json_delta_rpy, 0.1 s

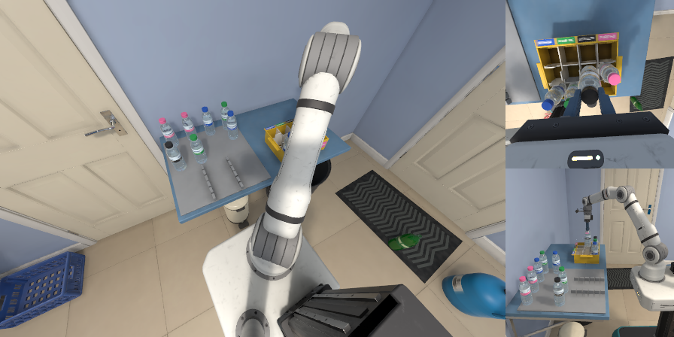R 463 -472 248, 1 -1 -100, -6 -100 1, 30. Base. Camera -12 112 692, 52 -30 -80, -50 -86 0

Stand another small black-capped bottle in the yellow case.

{"arm": {"position": {"x": -0.8, "y": 0.4, "z": -9.5}, "grip": 0.17}}
